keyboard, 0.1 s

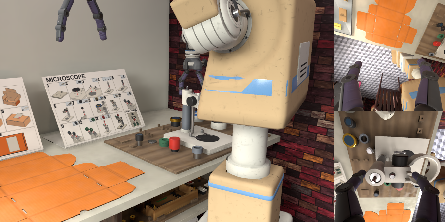R 107 253 1329, 2 100 -2, 68 -3 -74, 108, tips 0 -63 146, 0 62 147. L -202 13 812, 0 100 0, 48 0 88, 126, tips 0 75 146, 0 -74 147. Base. Camera 452, 0 24 97, 100 -1 0

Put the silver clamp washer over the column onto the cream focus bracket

R> r7 x1
